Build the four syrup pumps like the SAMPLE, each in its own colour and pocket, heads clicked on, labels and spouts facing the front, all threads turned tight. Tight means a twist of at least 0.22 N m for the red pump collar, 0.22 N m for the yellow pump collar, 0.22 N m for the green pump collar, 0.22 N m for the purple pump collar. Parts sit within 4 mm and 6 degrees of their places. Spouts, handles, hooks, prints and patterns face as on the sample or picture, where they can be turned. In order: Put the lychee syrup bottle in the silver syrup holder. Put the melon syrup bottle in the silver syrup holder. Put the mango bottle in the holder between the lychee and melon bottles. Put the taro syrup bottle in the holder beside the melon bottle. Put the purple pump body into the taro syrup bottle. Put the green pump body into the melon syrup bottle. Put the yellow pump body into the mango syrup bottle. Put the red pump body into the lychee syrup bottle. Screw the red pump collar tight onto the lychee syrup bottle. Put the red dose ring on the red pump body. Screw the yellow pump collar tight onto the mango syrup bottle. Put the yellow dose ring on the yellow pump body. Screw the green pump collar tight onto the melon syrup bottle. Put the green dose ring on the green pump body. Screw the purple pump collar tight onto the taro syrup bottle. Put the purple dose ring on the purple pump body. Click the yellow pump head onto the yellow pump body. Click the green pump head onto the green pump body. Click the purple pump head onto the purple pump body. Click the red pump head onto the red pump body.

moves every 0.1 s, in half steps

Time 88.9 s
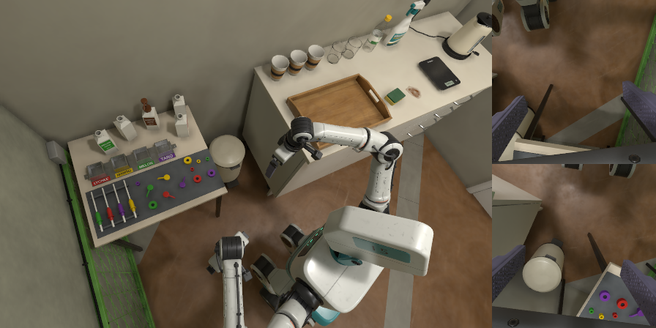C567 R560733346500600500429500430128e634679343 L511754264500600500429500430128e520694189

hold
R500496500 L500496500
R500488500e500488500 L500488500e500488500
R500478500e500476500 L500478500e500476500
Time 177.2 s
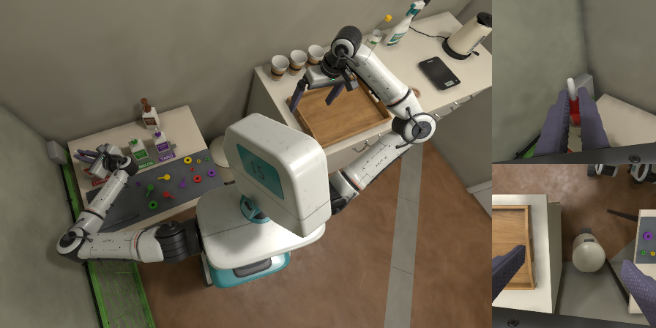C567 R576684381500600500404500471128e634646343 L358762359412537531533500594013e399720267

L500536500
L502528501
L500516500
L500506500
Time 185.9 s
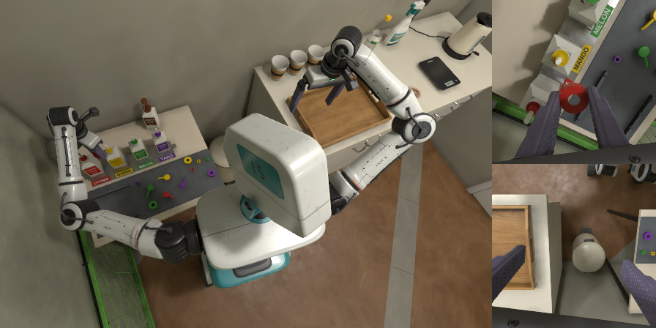C567 R576684381500600500404500471128e634646343 L380754358501600500590499457036e399711290

L434474504501464503500
L432482503501464503500
L435490502501466503500
L447498502501472503500
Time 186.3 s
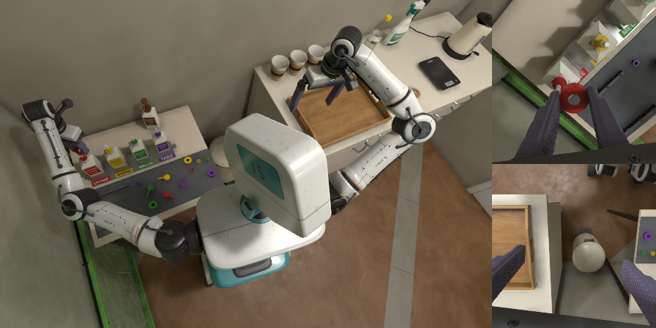C567 R576684381500600500404500471128e634646343 L365750358500600500598500483036e401706296

L463502503501480503500
L480502502499490502500
hold
hold
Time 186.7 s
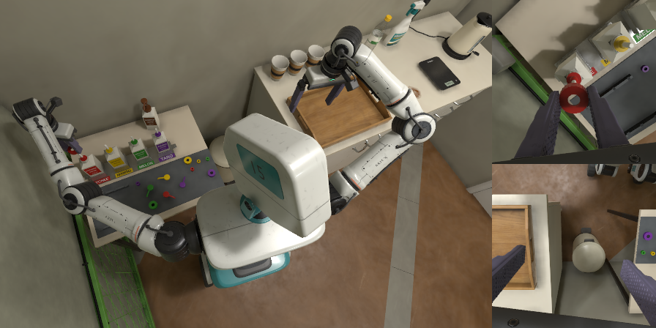C567 R576684381500600500404500471128e634646343 L360750359500600500600500492036e402704300

hold
L500526500
L500552500
L500568500
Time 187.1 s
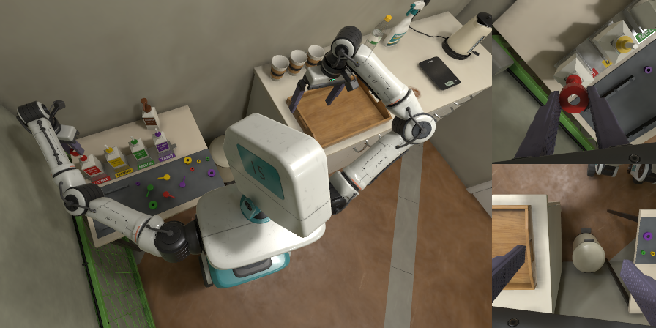C567 R576684381500600500404500471128e634646343 L360756359500600500600500492036e402706299

L500572500e498526487
L500558500
L498538499
L500528500501500498500
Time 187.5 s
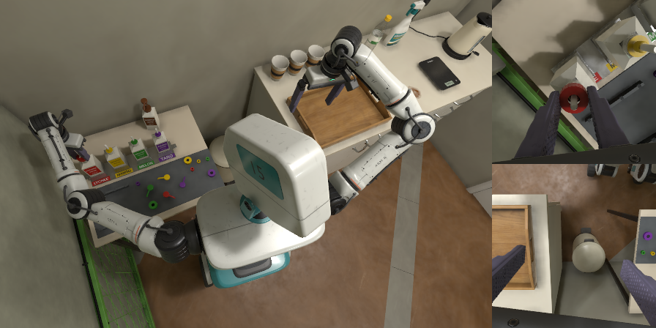C567 R576684381500600500404500471128e633646343 L360769358500600500600500492036e402711297

L502524501
L500516500
hold
hold
